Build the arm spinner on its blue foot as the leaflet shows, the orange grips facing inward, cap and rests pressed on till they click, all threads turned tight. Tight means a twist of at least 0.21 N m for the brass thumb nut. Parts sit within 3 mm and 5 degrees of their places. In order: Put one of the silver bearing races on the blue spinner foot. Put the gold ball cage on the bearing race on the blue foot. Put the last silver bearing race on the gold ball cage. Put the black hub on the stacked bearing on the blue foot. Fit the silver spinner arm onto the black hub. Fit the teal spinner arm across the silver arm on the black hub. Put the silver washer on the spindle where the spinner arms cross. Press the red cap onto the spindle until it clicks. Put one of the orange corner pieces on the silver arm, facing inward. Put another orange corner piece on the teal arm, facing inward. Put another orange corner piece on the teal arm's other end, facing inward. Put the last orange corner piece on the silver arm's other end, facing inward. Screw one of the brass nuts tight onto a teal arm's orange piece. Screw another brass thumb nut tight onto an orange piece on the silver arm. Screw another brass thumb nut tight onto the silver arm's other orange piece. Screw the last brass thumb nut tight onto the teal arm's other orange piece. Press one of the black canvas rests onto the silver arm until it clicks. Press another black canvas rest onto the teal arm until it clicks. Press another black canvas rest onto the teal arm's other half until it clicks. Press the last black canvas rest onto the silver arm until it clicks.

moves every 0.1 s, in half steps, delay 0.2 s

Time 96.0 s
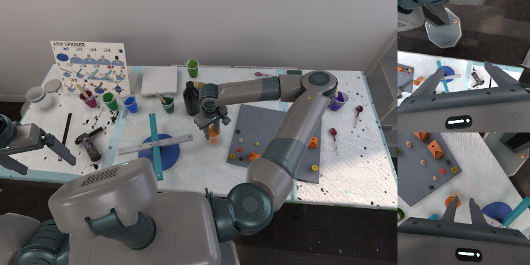C558 R502732387499600500419500441036e587649368 L380653319500600500402500481128e305605285

R619586496499470497500e568532424
R578614498499476497500e532536461
R545626499501484498500
R523616497
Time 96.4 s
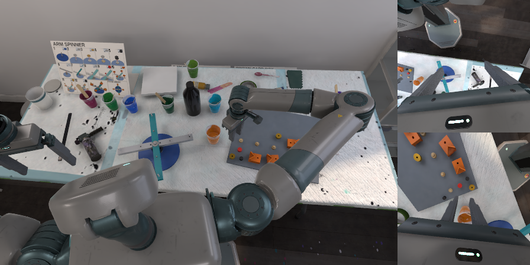C558 R525740387499600500431499428036e601653354 L380653319500600500402500481128e305606285

R511600497
R505580496
R502558497
R499538497
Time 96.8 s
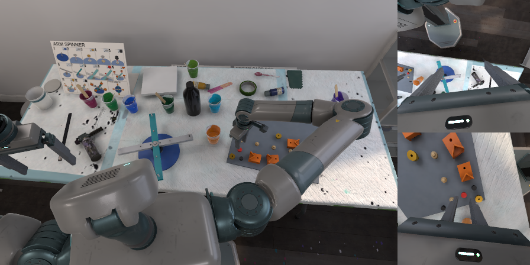C558 R529758387500600500435500424036e601659354 L380653319500600500402500481128e305606285

R498520499
hold
hold
hold
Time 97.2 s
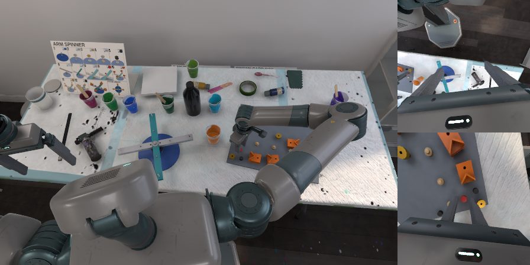C558 R529764387500600500435500424036e600662355 L380653319500600500402500481128e305606285

hold
hold
hold
R497498498
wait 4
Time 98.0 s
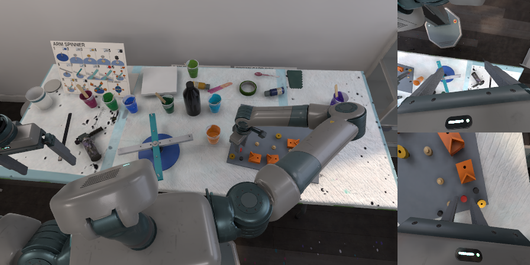C558 R529764387500600500435500424036e599662355 L380653319500600500402500481128e305606285

R501510498500498500500
R501522498
R501528498
R499526497
hold
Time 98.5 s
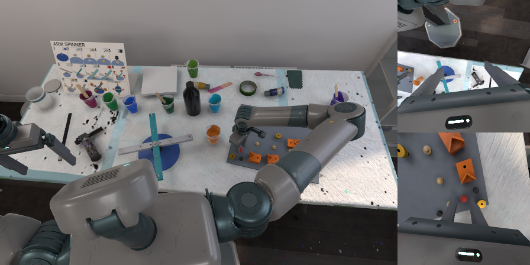C558 R529766387500600500435500424036e599663356 L380653319500600500402500481128e305606285

R501508498
hold
hold
hold
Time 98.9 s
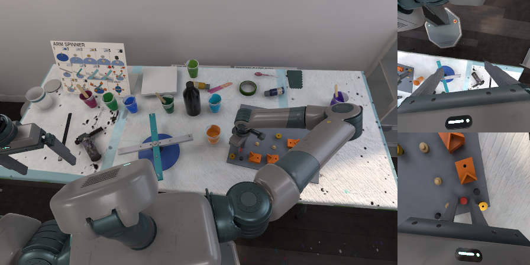C558 R528769387500600500435500424036e598664356 L380653319500600500402500481128e305606285

R501498498500500500465
hold
hold
hold
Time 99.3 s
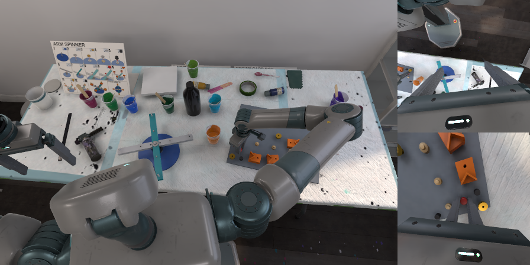C558 R529769387500600500435500424021e599664356 L380653319500600500402500481128e305606285

R499496497
R499486497
R499470497
R500448500e507474497
R498424499e511464493
R494390499e512452491
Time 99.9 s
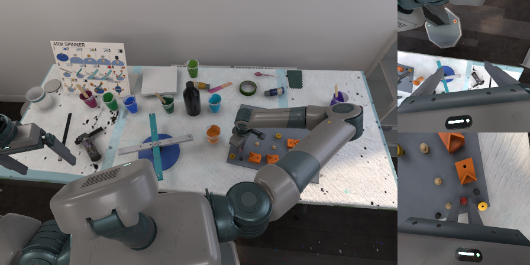C558 R529767387500600500435500424021e599663355 L380653319500600500402500481128e305606285

R487362499e512444491
R469344498e499440506
R445346498e480438525
R406382498
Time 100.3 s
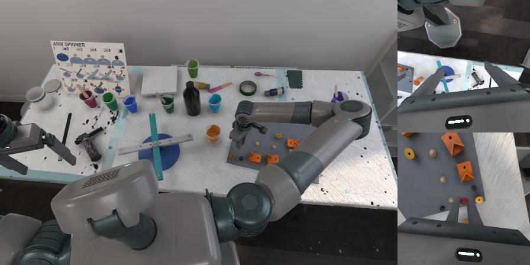C558 R528754387500600501435500424021e601657354 L380653319500600500402500481128e305606285

R368424499
R339462500
R328484500e352490624
R322494499e346494615
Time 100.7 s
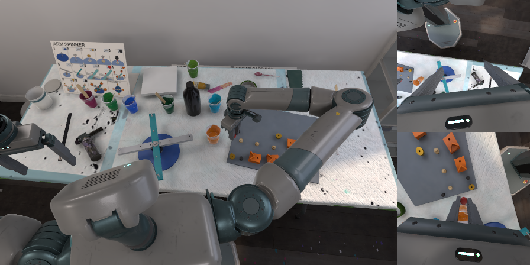C558 R514733387500600500435500424021e590649366 L380653319500600500402500481128e305606285

R322498499e338496604
R323498497e332500591
R322498499
R322498499
